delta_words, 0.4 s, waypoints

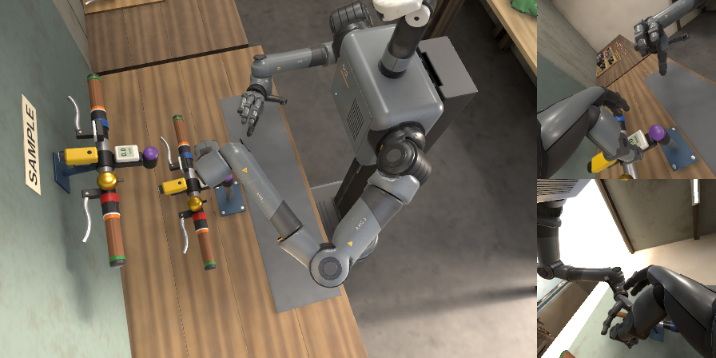R -24 1047 640, -24 15 -96, -4 -99 -14, 70, tips 17 3 124, 28 90 125, 6 90 125, -13 40 66. L -121 1073 523, 1 100 1, 33 0 -94, 69, tips 17 -4 124, 27 -89 124, 6 -90 124, -13 -40 66. Base. Camera 2210, 3 91 41, 100 -3 0

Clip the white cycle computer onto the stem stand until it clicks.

done
